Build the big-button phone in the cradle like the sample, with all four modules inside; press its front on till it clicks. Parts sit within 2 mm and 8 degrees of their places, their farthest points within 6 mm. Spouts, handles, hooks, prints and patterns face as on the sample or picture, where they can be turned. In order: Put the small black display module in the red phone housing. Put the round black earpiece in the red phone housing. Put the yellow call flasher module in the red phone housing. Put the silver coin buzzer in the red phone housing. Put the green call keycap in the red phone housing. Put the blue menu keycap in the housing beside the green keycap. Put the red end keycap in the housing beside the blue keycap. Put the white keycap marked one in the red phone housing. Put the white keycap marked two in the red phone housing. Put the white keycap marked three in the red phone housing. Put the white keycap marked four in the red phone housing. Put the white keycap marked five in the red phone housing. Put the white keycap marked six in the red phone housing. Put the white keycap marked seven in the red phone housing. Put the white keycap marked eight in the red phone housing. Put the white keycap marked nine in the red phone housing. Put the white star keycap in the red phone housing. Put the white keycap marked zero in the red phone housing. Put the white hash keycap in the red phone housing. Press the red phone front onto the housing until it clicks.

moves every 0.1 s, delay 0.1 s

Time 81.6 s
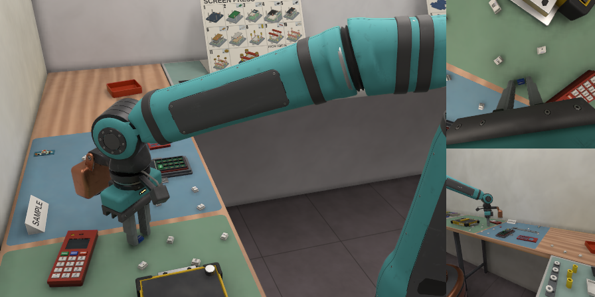C529 R458635405500600500447500415016

hold
hold
hold
R500499500500500501497
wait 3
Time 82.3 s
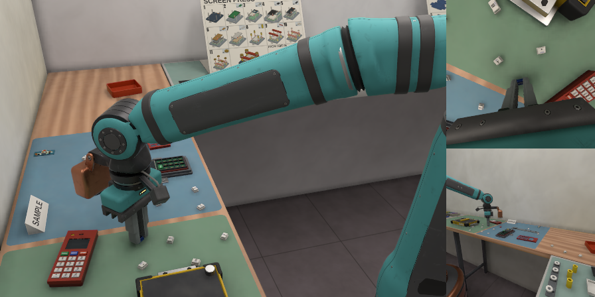C529 R457635404500600500447500415012

R501493500
R501486500500502500500
R501474502500506500500
R501467505500511500500
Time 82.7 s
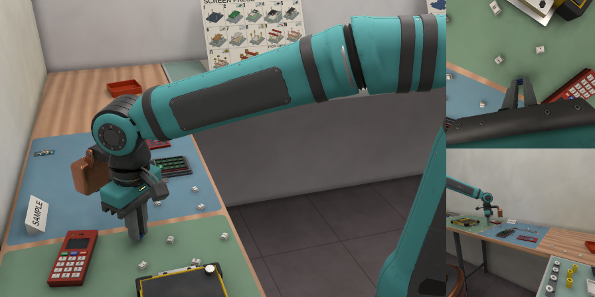C529 R457632405500600500445500416012

R501468511500517500500
R502475517500520500500
R501486521500522500500
R502494523500523499500
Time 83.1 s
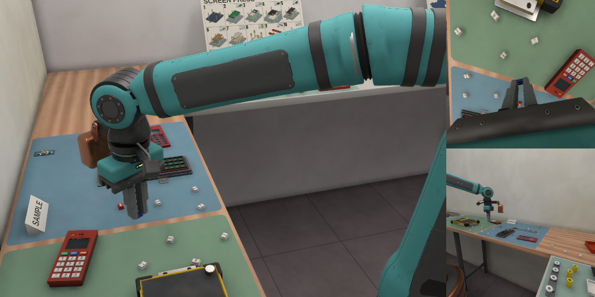C529 R458622410500600500427499431012

R501498523501523499500
R501499523501523500500
R501498523501523500500
R502499524500523500500
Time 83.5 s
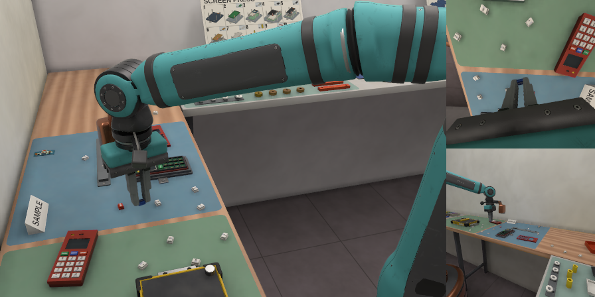C529 R458622418500600500411500455012

R502499524500523500500
R502500523500523500500
R501499523501523500500
R501499523501523500500
